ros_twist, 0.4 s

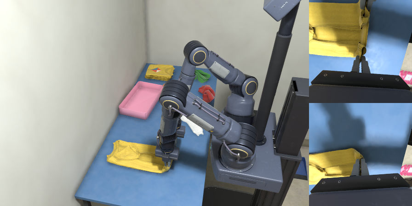R 378 -6 75, 1 7 -100, -100 0 -1, 4. L 378 135 74, 1 -9 -100, -100 0 -1, 5. Base. Camera 163 1032 1159, 23 -76 -60, -96 -27 -3

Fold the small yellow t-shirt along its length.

right_twist: {linear: {x: 0.098, y: -0.001, z: 0.088}, angular: {x: -0.01, y: 0.20, z: 0.00}}
right_gripper: {position: 0.001}
left_twist: {linear: {x: 0.096, y: -0.001, z: 0.089}, angular: {x: 0.00, y: 0.20, z: 0.00}}
left_gripper: {position: 0.007}
cmd_vel: {linear: {x: 0.000, y: 0.000}, angular: {z: 0.000}}
